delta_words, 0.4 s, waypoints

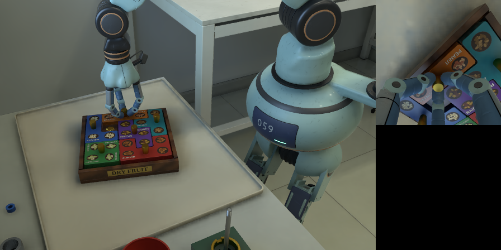R -166 558 832, 1 100 1, 43 0 -90, 10, tips 0 -13 146, 11 6 146, -12 7 146. Base. Camera 623, 0 59 81, 100 0 0

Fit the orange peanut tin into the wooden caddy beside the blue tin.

R up 9 away 1 tipaway 0 open 27t500481500i517510500m484510500 B499501500
